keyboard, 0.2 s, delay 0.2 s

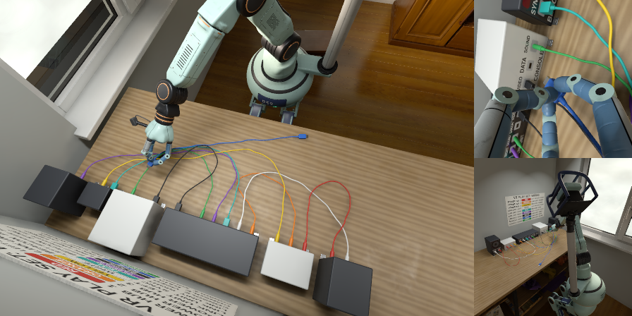R -342 770 349, -42 67 -61, 42 74 52, 4, tips 0 -2 138, 14 2 144, -14 2 144. Base. Camera 1649, -5 91 41, 100 6 0

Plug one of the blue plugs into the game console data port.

> a7 f17 s23 k1 q6 j1 z13 index -1 0 0 middle 1 0 0
